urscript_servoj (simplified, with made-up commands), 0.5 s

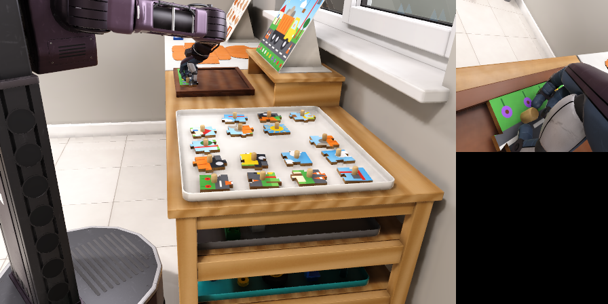R joints 81 13 -100 68 113 -45 -45, 528 88 764, -1 1 -100, 5 100 1, 13, tips 15 21 91, 14 57 92, 6 36 62, -8 33 55, -18 32 49. Torso joints 554. Base. Camera -346 -1037 1161, 63 65 -43, 73 -69 2
servoj([1.4068, 0.2304, -1.7518, 1.1895, 1.9683, -0.7831, -0.7836])
rq_move(215)
set_thumb([0.015, 0.021, 0.091])
set_index([0.014, 0.057, 0.092])
set_middle([0.006, 0.036, 0.062])
set_ring([-0.008, 0.033, 0.055])
set_little([-0.018, 0.032, 0.049])
set_torso([0.554])
set_base([0.000, 0.000, 0.0000])

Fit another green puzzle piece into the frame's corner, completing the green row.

servoj([1.5163, 0.3927, -1.8074, 1.4674, 1.9125, -0.7235, -0.5919])
rq_move(218)
set_ring([-0.008, 0.034, 0.056])
set_little([-0.018, 0.032, 0.050])
set_torso([0.559])
